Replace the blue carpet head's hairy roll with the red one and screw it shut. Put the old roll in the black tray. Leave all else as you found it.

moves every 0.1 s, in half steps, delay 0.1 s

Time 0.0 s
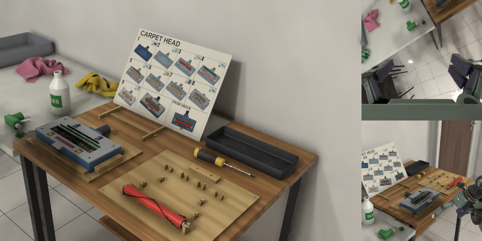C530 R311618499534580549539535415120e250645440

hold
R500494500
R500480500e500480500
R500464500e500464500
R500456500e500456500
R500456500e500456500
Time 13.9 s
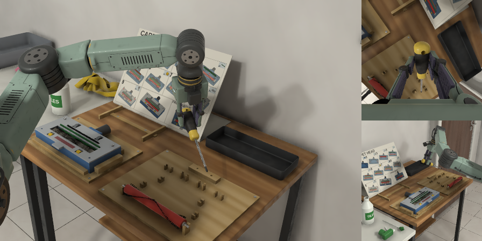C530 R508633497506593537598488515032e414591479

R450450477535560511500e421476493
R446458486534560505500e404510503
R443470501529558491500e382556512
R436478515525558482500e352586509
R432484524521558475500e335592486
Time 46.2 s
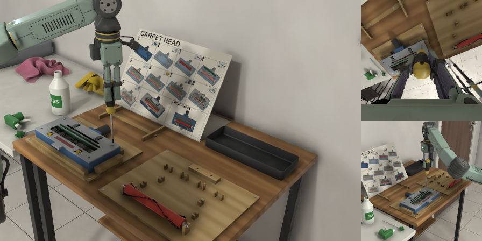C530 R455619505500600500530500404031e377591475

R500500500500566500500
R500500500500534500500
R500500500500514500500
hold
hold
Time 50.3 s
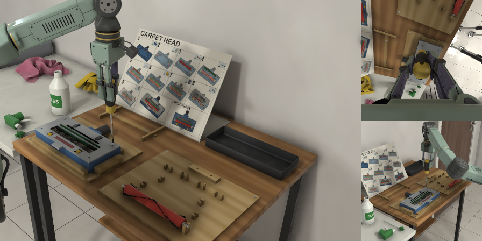C530 R455619505500600500451500413031e377592475

R500500500500614500500e500502502
R500498500500614500500e500496498
R500500500500616500500e500500500
R500500500500614500500e502502502
R500500500500614500500e500500500
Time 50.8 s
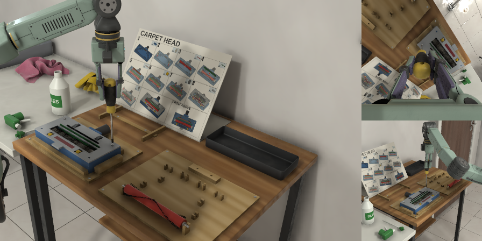C530 R455619505500600500400500499031e377592475

R500498500500610500500
R500498500500590500500
R500500500500566500500
R500500500500536502500
hold
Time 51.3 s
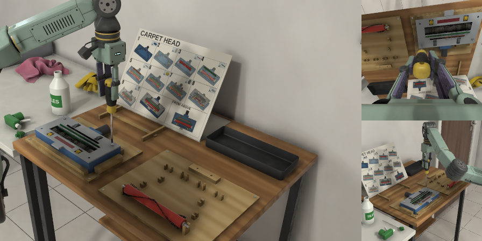C530 R455619505500600500438500579031e378595477

R500500500500502500500
hold
hold
R500504500
R500508500500498500500
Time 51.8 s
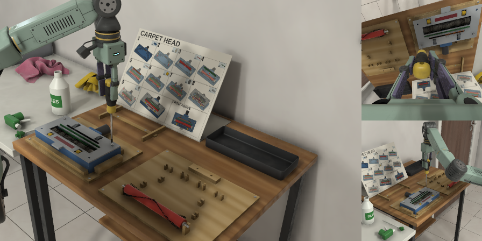C530 R455619505500600500440500580031e378595477

R500512500500488500500
R500510500500472500500
R500506500500440500500e493480489
R500504500500408500500
R500504500500392500500
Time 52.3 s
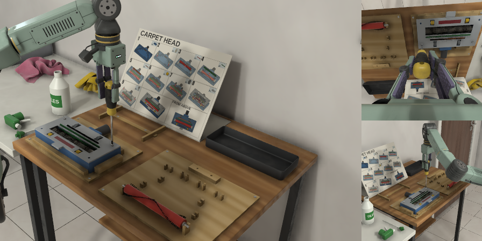C530 R455621505500600500423500564031e377594476

R500504500498390500500
R500504500498390500500
R500504500500388500500e495462479
R502504500500390500500e497476486
R502504500500392500500e499490494
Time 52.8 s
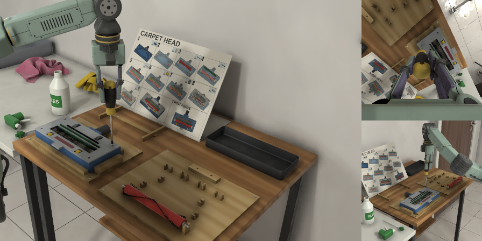C530 R455621506500600500405500469031e375585471

R502504500500390498500e500500500
R500504500500386498500e498500498
R500504500500390498500e498502500
R502504500500388498500e498500498
R502504500500388498500e499508504
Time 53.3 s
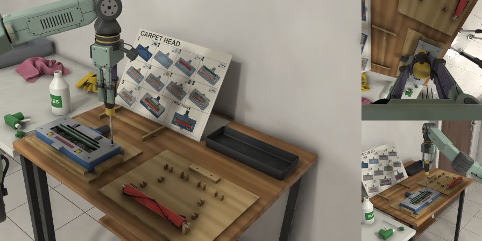C530 R455621505500600500476500403031e375584470

R502504500500388498500e498500500
R502504500500388498500e497504503
R502504500500390498500e498498498
R502504502500390500500e498504500
R500504502500388500500e498506502
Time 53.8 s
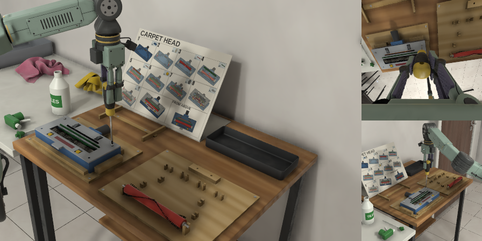C530 R455621505499600500577500436031e375583470

R500502500502384500500e497506503
R500502500502390500500e496502499
R500504500502428500500
R500504502500472500500
hold
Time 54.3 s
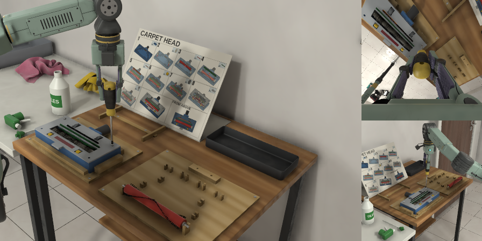C530 R455621505500600500599500514031e375583470

hold
R500496500
R500490500
R500484500
R500482500502510500500
